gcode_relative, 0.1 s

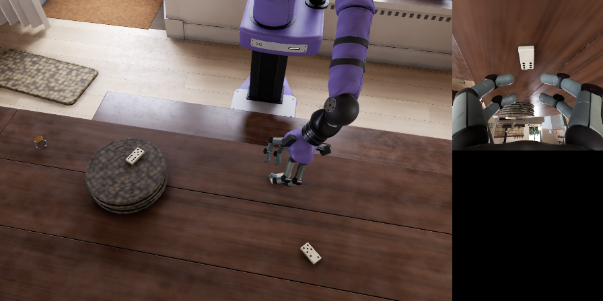R 697 78 46, 19 -49 -85, 93 36 0, 38, tips 18 -27 130, 18 27 130, -18 26 131, -18 -27 131. Camera 1248 53 855, -59 -11 -80, -19 98 0

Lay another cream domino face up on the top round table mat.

G91 G1 X0.3 Y0.2 Z-0.3
